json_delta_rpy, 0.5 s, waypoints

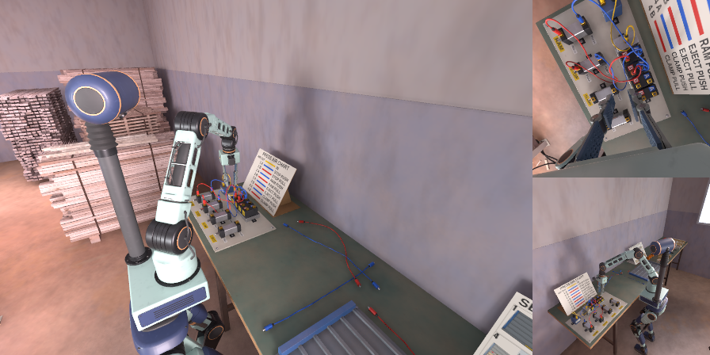R 408 427 229, 3 14 -99, 99 -15 1, 32. Base. Camera -15 -695 818, 45 78 -43, 86 -50 -2

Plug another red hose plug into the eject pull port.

{"arm": {"position": {"x": 75.9, "y": -180.8, "z": -34.7}, "rotation": {"roll": -21.1, "pitch": 3.1, "yaw": -4.3}}, "base": {"forward": 0.0, "left": -0.2, "turn_left": 0.0}}
